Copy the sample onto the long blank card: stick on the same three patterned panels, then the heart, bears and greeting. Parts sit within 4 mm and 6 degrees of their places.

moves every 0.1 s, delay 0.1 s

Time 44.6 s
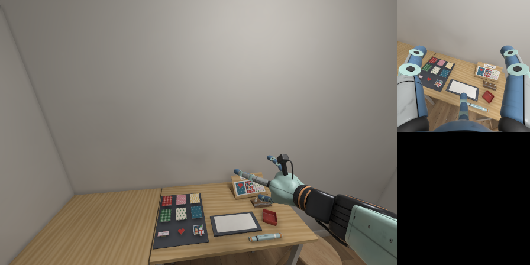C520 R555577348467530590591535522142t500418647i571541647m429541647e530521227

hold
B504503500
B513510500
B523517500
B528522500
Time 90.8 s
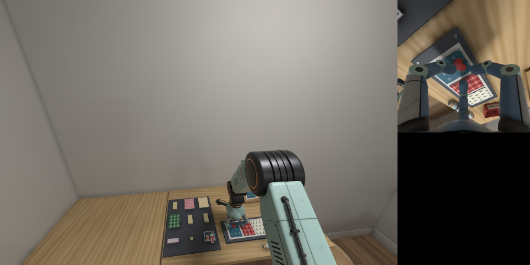C520 R550675381506599510581489558030t500477634i520511633m480511633e546548316

R495494498
hold
R500500501
hold
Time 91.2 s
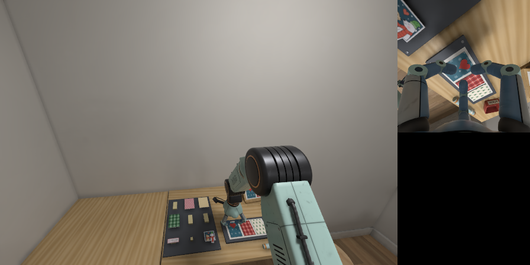C520 R546671379506599513581488558030t500477633i520511633m480511633e545544312

Rt500493506i506504506m494504506
Rt500478513i522513514m479513514
Rt500459515i536521515m464521515
Rt500455508i542524507m459524507
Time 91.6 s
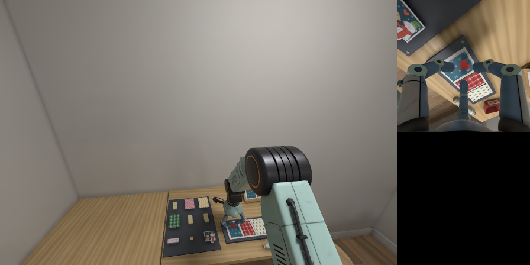C520 R546671379506599513581488558048t500468640i528516640m472516640e545544312

Rt500466500i528516500m472516500
Rt500481497i516509497m484509497
hold
hold
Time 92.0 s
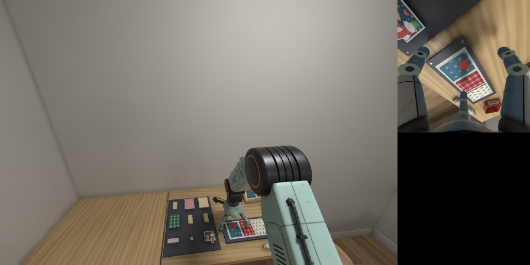C520 R546671379506599513581488558141t500421647i568539647m432539648e545544312

hold
R495498498501500501500t500512501i491495500m509495500
R488496496502500501500t500513500i490494500m510494500
R477496491504500502500t500511499i491494499m509495499
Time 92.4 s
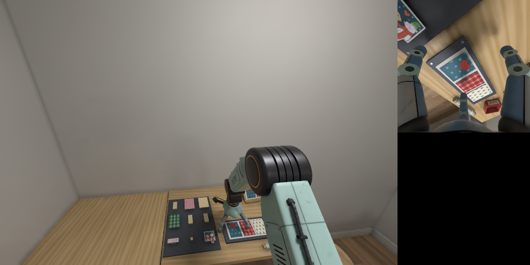C520 R545670379505599513581488557141t500421647i568539647m432539647e544544312

R468497487506501503500t500506499i491495499m509495499
R462499485506501503500t500505500i490494500m509495500
R460502485506500503500t500505500i489494500m510494500
R461508486507500503500t500506500i489494500m511494500
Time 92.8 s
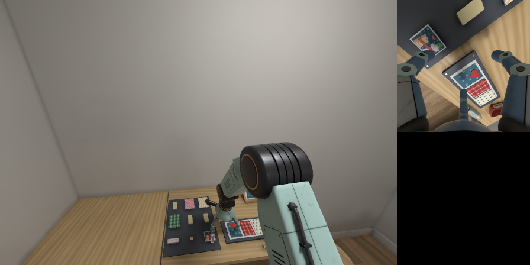C520 R533669374502598521582487556112t500434647i555531646m445532647e539540307

R466512487506500503500t500507500i491495500m510494500
R477513491504500502500t500508500i495497500m504498500
R488511496503500502500t500509500i497498500m503498500
R495507498t500509500
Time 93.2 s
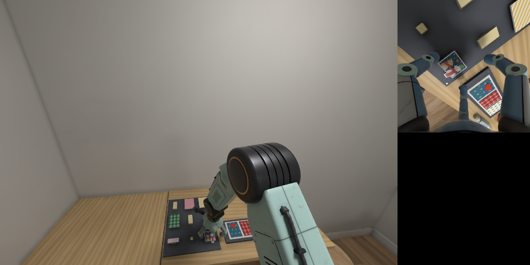C520 R519673369499596529582484554090t500442647i544525646m456525647e533540306

Rt500502500i492495499m508495499
Rt500501500i499500500m501500500
Rt500502500
R501501500
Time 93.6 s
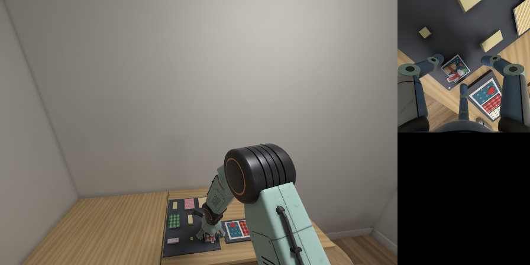C520 R517675369498595530583485554078t500449647i539522646m461523646e532541306

R500504501i502501500
R500506501
R500504501
hold
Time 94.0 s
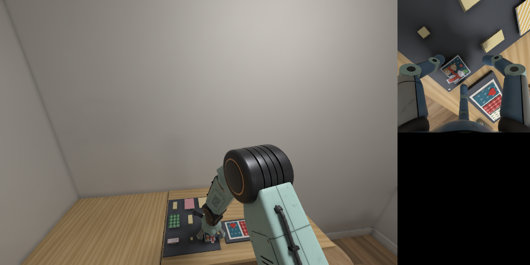C520 R518677369498595530583485554081t500451647i542524646m458524647e532542307

R500500500
hold
Rt500506500i495497500m505497500
Rt500512500i490494500m510494500
Rt500512500i490494500m510494500
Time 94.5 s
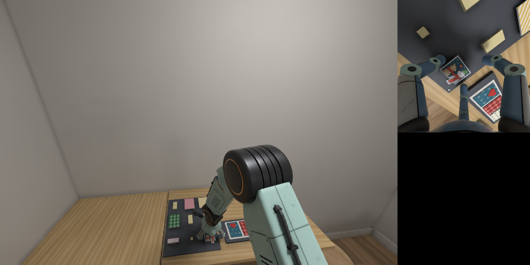C520 R518677369498595530583485554075t500455647i540523646m460523647e532542307

Rt500512500i490494500m510494500
Rt500513500i490494500m510494500
Rt500506500i490494500m510494500
Rt500501499i496498500m505497500
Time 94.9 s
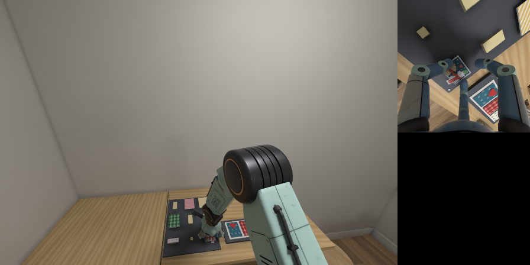C520 R517677369498595530583485554047t500469647i527516647m472516647e532542307

Rt500503499i499499500m502498499
Rt500507498i497498498m506496497
Rt500508498m506496497
hold
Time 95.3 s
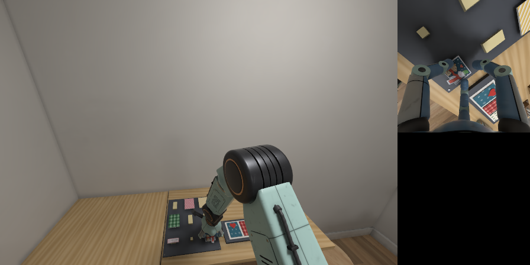C520 R518677369498595530583485554043t500469647i523513646m474518647e532542307

hold
R502495500i499500500
R506490501
R518485504
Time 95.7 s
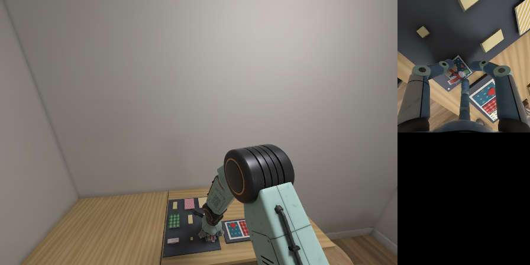C520 R518675369498595530583485554041t500470647i521512645m475519647e532541307

R530483507
R539484510
R545489511500501500500
R548494512
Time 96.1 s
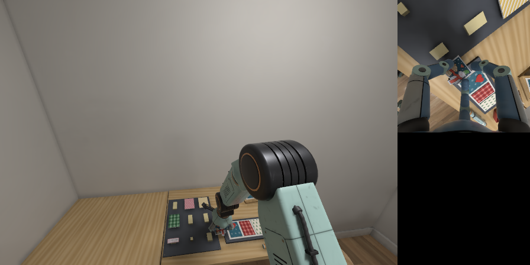C520 R532669373497595530583485554041t500470647i520512645m475519647e539537304

R549498512
R549503512
R548506512
R543510510501501500500
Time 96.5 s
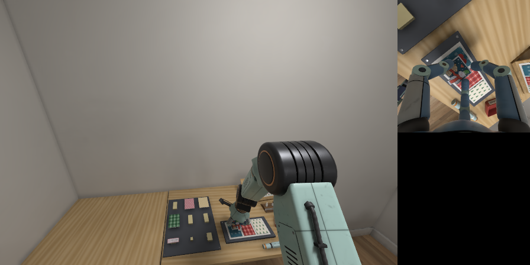C520 R553669378497595530583486553041t500470647i520512645m475519647e549538306

R537513509
R525513506
R512510503
R505506501
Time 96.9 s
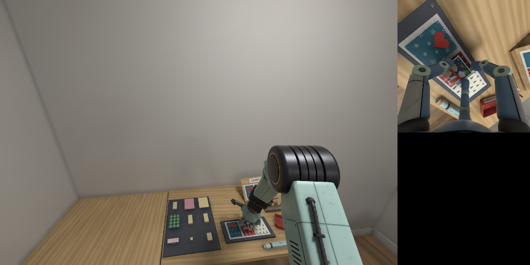C520 R567674381497595531584486553041t500470647i520512645m475519647e557543311

hold
hold
hold
R499503500499501500500
R498506500499502499500
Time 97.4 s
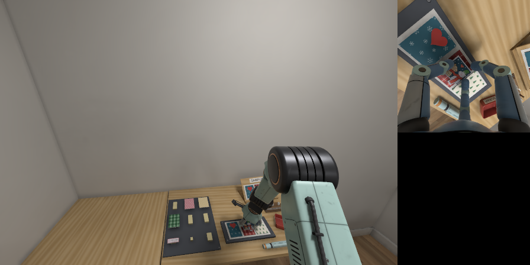C520 R567675382497595531584485553041t500470647i520512645m475519647e558544313

R498507500
R500505500500500500500
hold
hold
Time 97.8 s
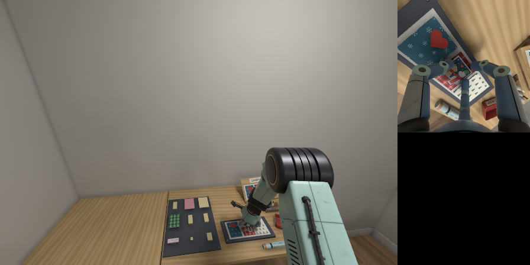C520 R567677382498595530584485551041t500470647i520512645m475519647e557545314

hold
R500501500t500503499i503501501m502495499
Rt500498500i507504502m498497500
Rt500495500i510505502m495499500
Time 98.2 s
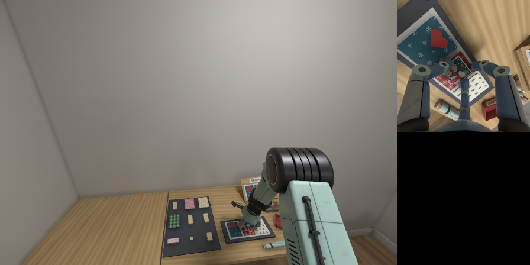C520 R567677382498595530585485551042t500470647i522513645m475519647e557545314

Rt500494500m494499500
Rt500494500i505503500m495500500
Rt500496500m495500500
Rt500499500
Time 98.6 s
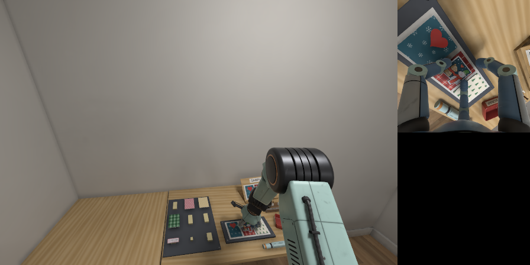C520 R567677382498595530584485551054t500464646i530517647m471518646e557545314

R500500500
R501496500t500501500m496500500
R503492500500500499500m496500501
R509492502500499496500m499500500
R514494503500498494500m502500500
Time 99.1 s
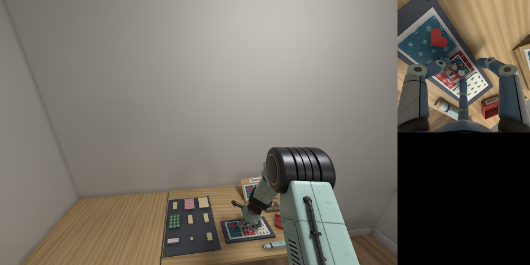C520 R568676382499595530584485552057t500464646i531518646m467517646e557544313

R514499504499498494500
R511503503499498495500
R507506502m501500500
R502506500
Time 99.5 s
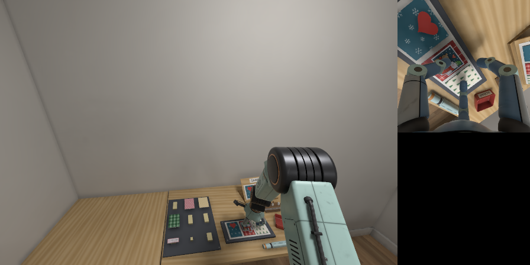C520 R573675383506595529581479554056t500464646i531518646m468518646e558545313

R500505499
hold
hold
R501503500
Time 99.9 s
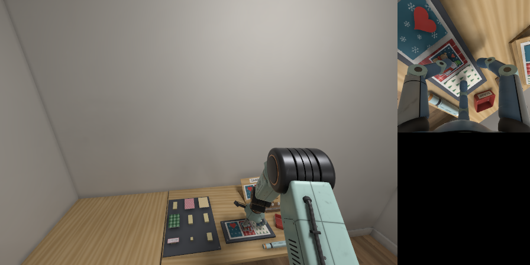C520 R574676383506595529581478554055t500466646i531518646m469518646e558546314

R500502500t500494501i503502500m497502500
R497497499t500493501
R491491498t500492501
R477485496501500500500t500496500
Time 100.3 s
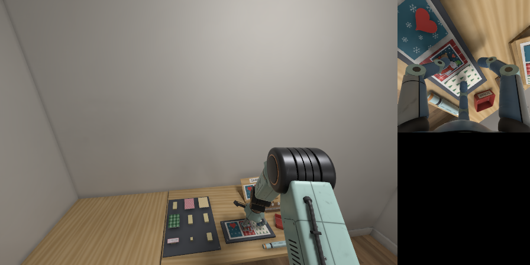C520 R573675383506596529581478555060t500462646i533519646m467519646e558545314

R464481494501500501500t500501500
R455484492
R450488491500500502500
R449492491
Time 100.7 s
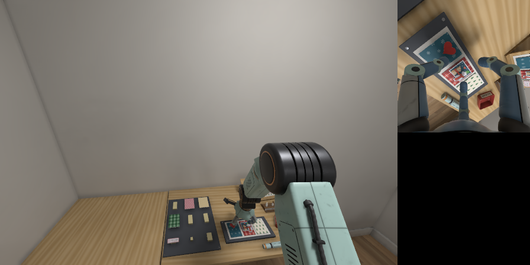C520 R557668380505595530581478554063t500460647i534520646m466519646e551540308

R449493491500500502500
R449496490
R449497491500500502500
R449499491
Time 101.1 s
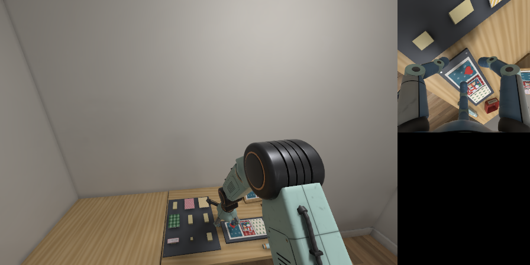C520 R534665376503595530581480554063t500460647i534520646m466519646e541537304

R449500491500500502500
R448502491500500502500
R449503491501500502500
R449504490
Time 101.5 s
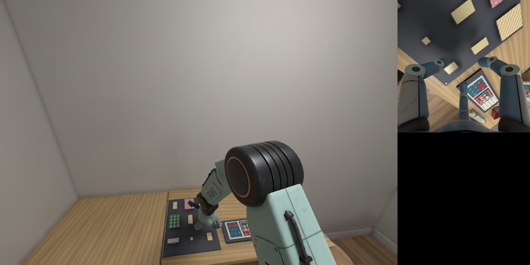C520 R515665372502595531582481554063t500460647i534520646m466520646e532537302

R450505490500500502500
R449507491
R450509491500499502500
R452512492
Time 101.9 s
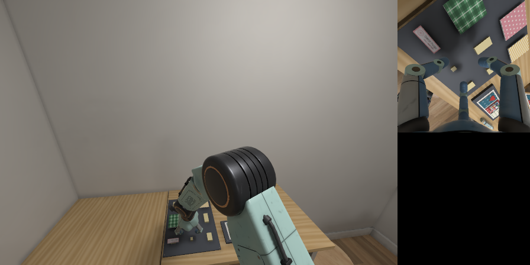C520 R490668368500595531582482554063t500460647i534520646m466520646e521540301

R456514492501500502500
R470514494
R484511497
R494507499
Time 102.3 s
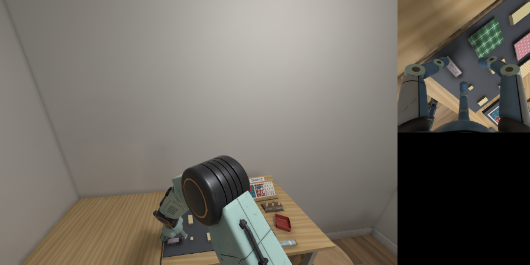C520 R474674365499595532583483554063t500460647i534520646m466520646e512546302

hold
R500500500500500501500
hold
hold
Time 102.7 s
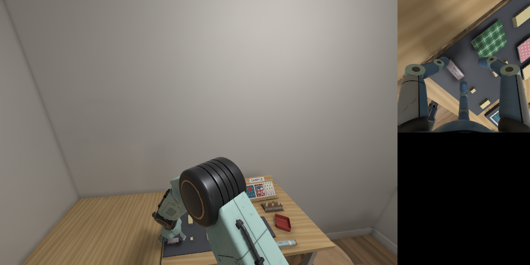C520 R473675364498595532583484554063t500460647i534520646m466520646e510548302

R501504500500499500500
R501507499
R500505499
hold
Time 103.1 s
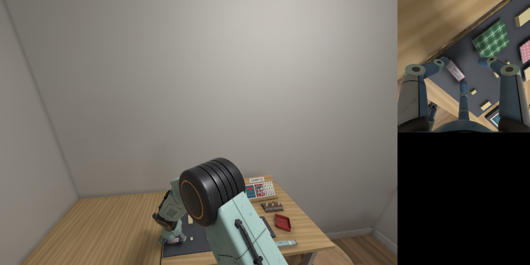C520 R473677364497595532582484555063t500460647i534520646m466520646e510548303

hold
hold
Rt500512500i490494500m510494500
hold
Rt500508500i493496500m507496500
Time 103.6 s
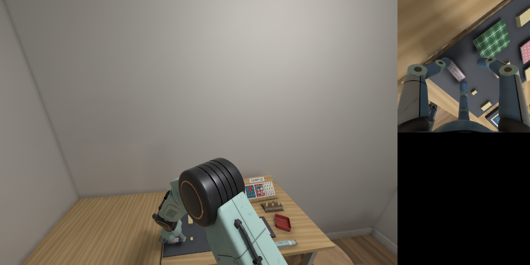C520 R473677364497595532582484555052t500467647i530517647m470517647e510549303

Rt500503498i497498498m504497498
Rt500504498m505497498
Ri499499499
hold
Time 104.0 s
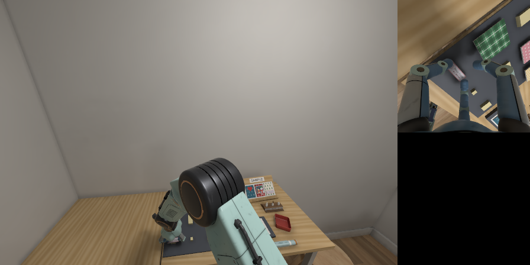C520 R473677364497595532582484555046t500468647i524514645m473518647e510549303

hold
R503495501
R509490501
R521485502
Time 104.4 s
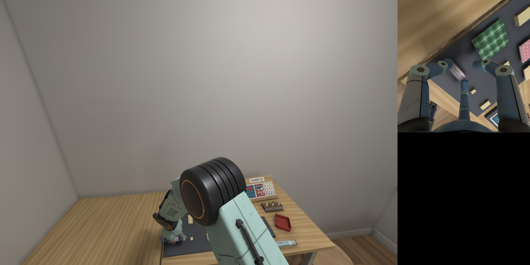C520 R474676364497595532582484555046t500468647i524514645m473518647e510548303

R532482504
R543483505500501500500
R549486506
R551490506
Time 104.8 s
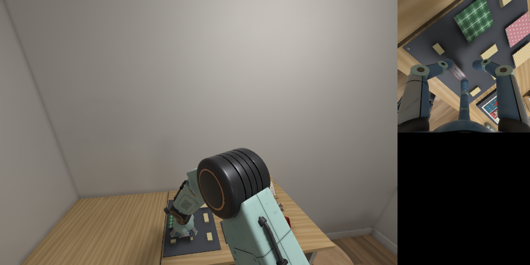C520 R489668366497595532583484554046t500468647i524514645m473518647e519541301

R552493506
R553494506
R553495507500501499500
R553497507
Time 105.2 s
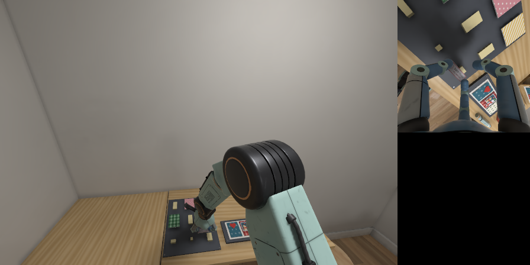C520 R512665369497595532583484554046t500468647i524514645m473518647e530536300

R552499506
R552500506500501500500
R552500506
R553501507
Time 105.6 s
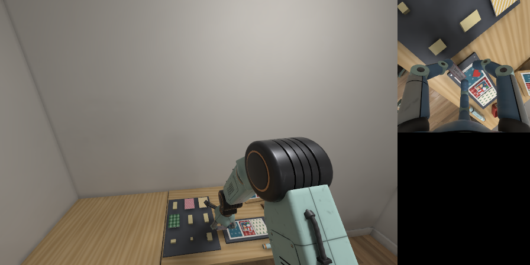C520 R535665372497595532584485552046t500468647i524514645m473518647e541534300

R554503507499500499500
R553505506
R552506505500501499500
R553507506
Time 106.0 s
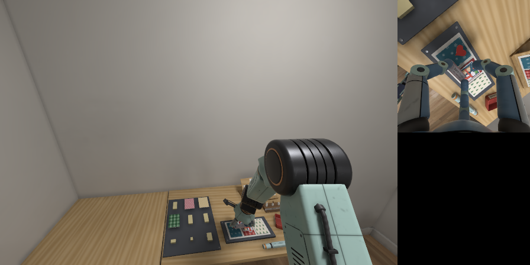C520 R558666375498595531584485552046t500468647i524514645m473518647e551536303

R551510506
R546513505
R540515504
R527513503
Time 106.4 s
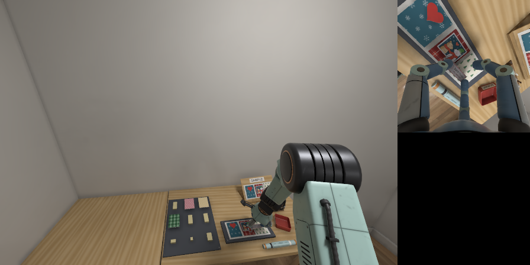C520 R579671377498595532584485552046t500468647i524514645m473518647e561540308

R515510502
R505505500500501499500
R501502500
hold
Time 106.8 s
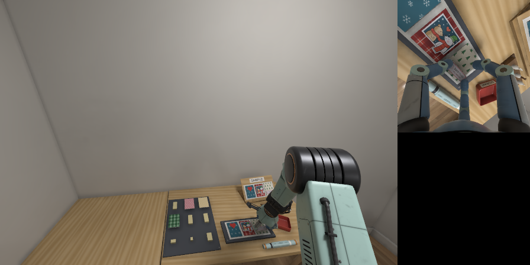C520 R585674378498595531584484551046t500468647i524514645m473518647e566544311

hold
R500503500501500500500
R500506500
R501507500
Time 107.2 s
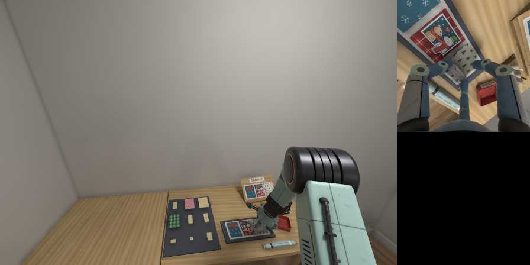C520 R585675378499595532585484551046t500468647i524514645m473518647e566544311

R500505501
hold
hold
Rt500503499
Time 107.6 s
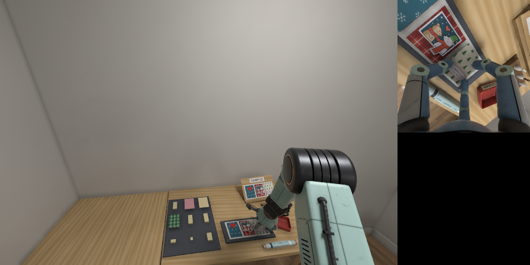C520 R585677378499595532585484551046t500468646i524514645m473518647e567545313

Rt500501500i502501501m501497499
Rt500498500i505503501m498498500
Rt500495500i507504501m496500500
Ri506504501m496501500
Rt500496500
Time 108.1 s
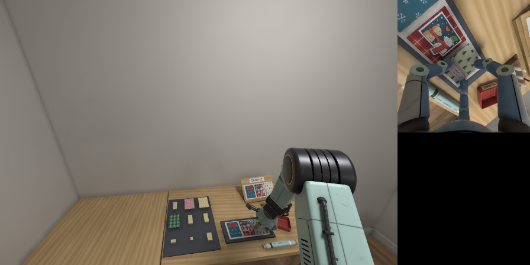C520 R585677378499595532585484551051t500466646i528516646m471517647e567545313

Rt500499500
R501496500
R504492500500499499500m499500500
R510492502500498497500
